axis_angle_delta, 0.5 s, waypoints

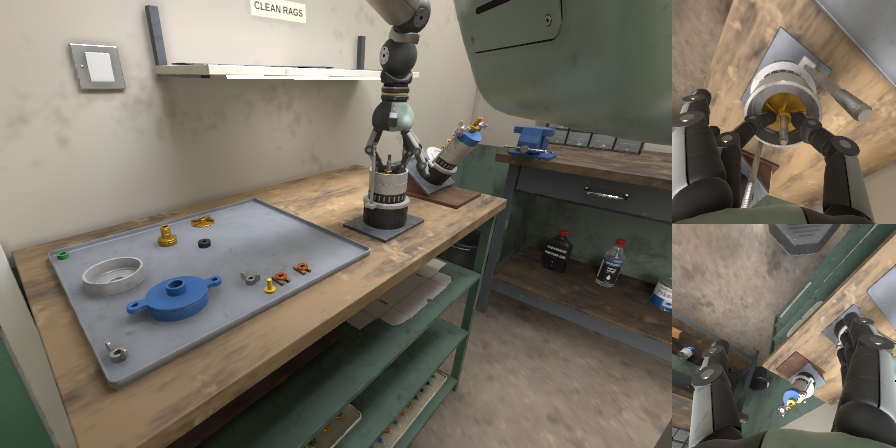R 449 -185 362, 0 0 -100, 0 100 0, 126, tips 0 -75 145, 23 74 147, 0 74 147, -23 74 147. L 617 81 150, -1 1 -100, 24 97 1, 16, tips 0 18 145, 23 -85 142, 0 -16 147, -23 -85 141. Base. Camera -153 219 343, 92 -2 -40, -2 -100 2

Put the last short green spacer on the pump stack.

right position: 0.0 0.0 0.0; rotation: -0.61 -0.79 -0.03 0.1
left position: 0.0 0.0 2.4; rotation: 0.03 0.06 -1.00 1.9; gripper: 2.9; thumb: 0.0 0.6 0.0; index: 0.0 -1.4 -0.9; middle: 0.0 -0.6 0.0; ring: 0.0 -1.5 -0.9
base: 0.0 0.0 0.0
